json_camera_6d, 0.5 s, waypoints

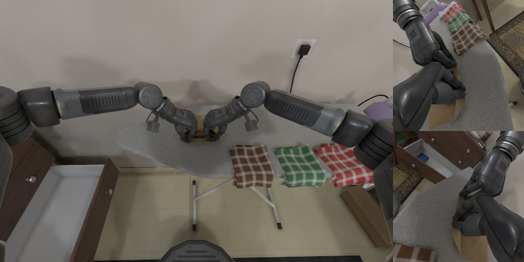R 63 27 637, 0 65 76, -100 -6 6, 0, tips 17 45 124, 21 57 125, 4 49 126, -13 47 122, -28 49 110. L -35 28 637, 0 65 76, -100 7 -7, 0, tips 15 -41 126, 22 -51 126, 4 -49 127, -13 -47 121, -28 -49 109. Base. Head 0 49. Camera 1440, 0 -65 -76
{"right": {"position": [0.063, 0.027, 0.637], "rotation": [-0.085, 0.757, -0.648, -0.996, -0.064, 0.055], "gripper": 0.000, "thumb": [0.017, 0.045, 0.124], "index": [0.021, 0.057, 0.125], "middle": [0.004, 0.049, 0.126], "ring": [-0.013, 0.047, 0.122], "little": [-0.028, 0.049, 0.110]}, "left": {"position": [-0.035, 0.028, 0.637], "rotation": [0.098, 0.757, -0.646, -0.995, 0.073, -0.066], "gripper": 0.000, "thumb": [0.015, -0.041, 0.126], "index": [0.022, -0.051, 0.126], "middle": [0.004, -0.049, 0.127], "ring": [-0.013, -0.047, 0.121], "little": [-0.028, -0.049, 0.109]}, "base": [0.000, 0.000, 0.000], "head": [0.000, 0.851]}

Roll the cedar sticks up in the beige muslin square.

{"right": {"position": [0.062, 0.006, 0.646], "rotation": [-0.084, 0.757, -0.648, -0.996, -0.064, 0.055], "gripper": 0.000, "thumb": [0.016, 0.057, 0.119], "index": [0.021, 0.052, 0.123], "middle": [0.005, 0.044, 0.123], "ring": [-0.013, 0.048, 0.122], "little": [-0.028, 0.049, 0.110]}, "left": {"position": [-0.034, 0.007, 0.647], "rotation": [0.091, 0.762, -0.642, -0.996, 0.069, -0.059], "gripper": 0.000, "thumb": [0.016, -0.059, 0.119], "index": [0.020, -0.040, 0.122], "middle": [0.004, -0.043, 0.123], "ring": [-0.013, -0.047, 0.122], "little": [-0.028, -0.049, 0.109]}, "base": [0.000, 0.000, 0.000], "head": [0.000, 0.849]}
